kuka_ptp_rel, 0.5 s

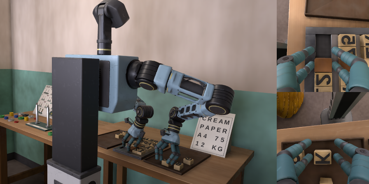R joints 58 64 -95 123 -99 79 154, 246 -219 36, -40 4 -91, 10 100 0, 46, tips 19 -31 131, 19 31 131, -19 31 131, -19 -31 131. L joints 75 -2 -115 99 -104 94 108, 276 17 39, 3 43 -90, 100 -1 3, 35, tips 19 26 131, 19 -26 131, -19 -25 131, -19 27 131. Torso joints 786. Base. Camera -718 -772 484, 79 60 -12, 60 -80 4

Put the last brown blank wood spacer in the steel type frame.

L: PTP_REL {A1 -0.03, A2 0.06, A3 0.20, A4 -0.34, A5 0.36, A6 -0.07, A7 -0.63}
L: GRIP(35.3)
L: SET_middle({middle_x 0.0, middle_y -1.1, middle_z -0.5})
L: SET_ring({ring_x 0.0, ring_y -1.1, ring_z -0.3})
